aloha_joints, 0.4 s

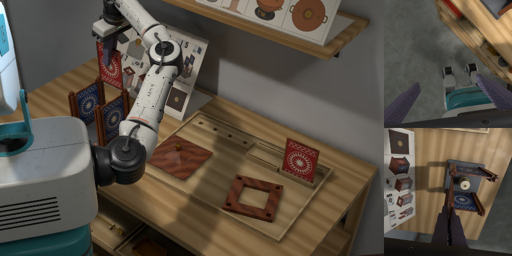R joints 113 33 -101 53 -71 88 -17, 637 -272 1090, 21 16 -97, -60 80 0, 3. L joints 150 32 -100 106 -35 99 -107, 284 112 1211, 0 0 -100, 0 -100 0, 128. Torso joints 347. Base. Camera -885 -145 1991, 76 -21 -61, -25 -97 1
[2.622, 0.563, -1.747, 1.843, -0.614, 1.728, -1.863, 1.00, 1.964, 0.577, -1.765, 0.930, -1.245, 1.531, -0.294, 0.03, 0.347, 0.000, 0.000, 0.000]

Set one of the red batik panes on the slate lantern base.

[2.622, 0.563, -1.747, 1.844, -0.614, 1.728, -1.863, 1.00, 1.944, 0.591, -1.768, 0.956, -1.252, 1.509, -0.281, 0.00, 0.347, 0.000, 0.000, 0.000]
